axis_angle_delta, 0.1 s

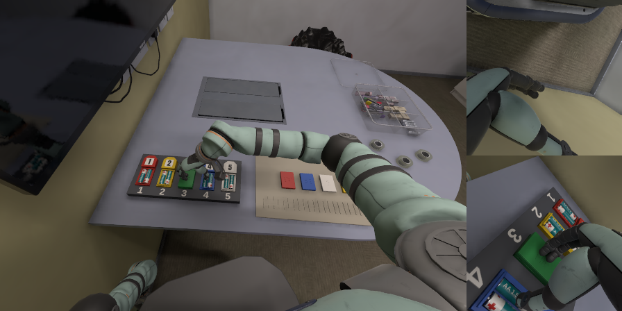R 452 -15 798, -2 -7 -100, 34 94 -8, 53, tips 13 6 104, 18 71 105, 4 72 105. L 108 305 469, -79 60 -5, 8 19 98, 81, tips 13 10 103, 18 -89 104, 3 -90 105. Base. Head -17 46. Camera 147 -24 1327, 54 -21 -81, -29 -96 5

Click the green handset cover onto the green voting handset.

right position: -0.1 -0.3 0.0; rotation: -0.91 0.41 -0.06 2.1; gripper: 5.6; thumb: 0.0 -0.1 0.1; index: 0.0 0.4 0.1; middle: 0.0 0.2 0.2
left position: 0.1 0.0 0.0; rotation: -0.56 0.83 0.02 0.1
